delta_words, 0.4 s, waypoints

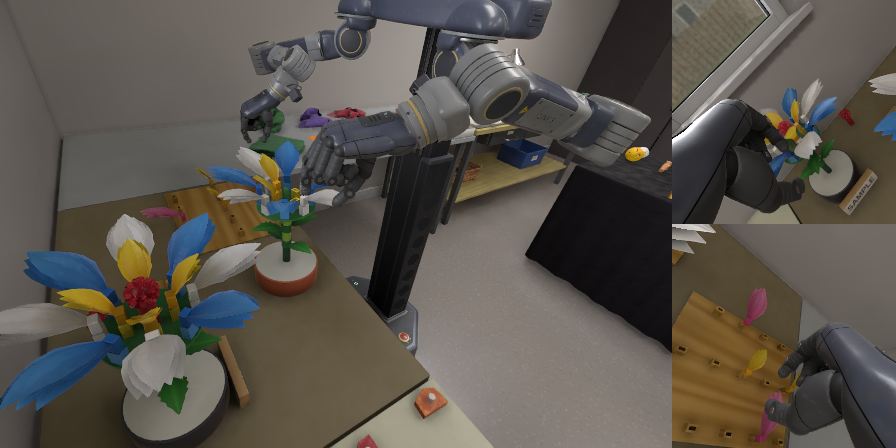R -201 351 915, -7 98 17, -95 -1 -32, 15, tips 15 26 125, 15 68 125, 7 44 74, -10 40 66, -21 39 60. L 3 220 395, -34 94 -4, 93 35 11, 19, tips 15 -23 125, 15 -71 126, 7 -44 75, -10 -40 66, -21 -39 59. Base. Camera 625, 5 57 82, 100 -9 0

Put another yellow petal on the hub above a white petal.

R left 64 down 47 away 61 tipnear 3 cw 26 tipright 1t501500500i500500500m500500500r500500500l500500500 L right 0 tipaway 0 close 1t500500500i500500500m500500500r500500500l500500500 B500500500
